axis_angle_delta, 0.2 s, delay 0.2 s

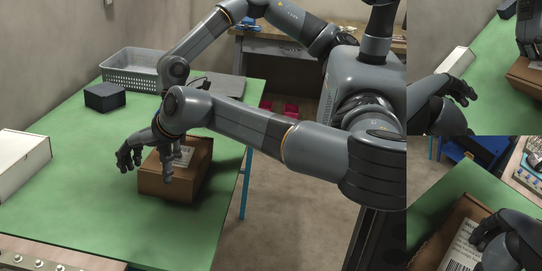R 505 8 963, -10 -30 -95, 8 95 -31, 42, tips 17 16 124, 26 76 124, 6 74 124, -15 76 121. L 513 256 1043, 0 0 -100, -91 40 0, 80, tips 17 2 123, 28 -95 125, 6 -95 125, -17 -95 121. Base. Camera 286 963 1548, 14 -86 -49, -98 -18 5

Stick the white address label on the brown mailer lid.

right position: 0.1 1.7 -0.2; rotation: 0.41 0.81 0.43 0.3; gripper: 4.8; thumb: 0.0 0.0 0.0; index: 0.0 0.2 0.0; middle: 0.0 1.0 0.2; ring: 0.0 0.2 0.1
left position: 0.1 0.0 0.0; rotation: -0.70 0.68 -0.21 0.1; gripper: 8.0; thumb: 0.0 0.0 0.0; index: 0.0 0.1 0.0; middle: 0.0 0.0 0.0; ring: 0.0 0.0 0.0
base: 0.0 0.0 0.0
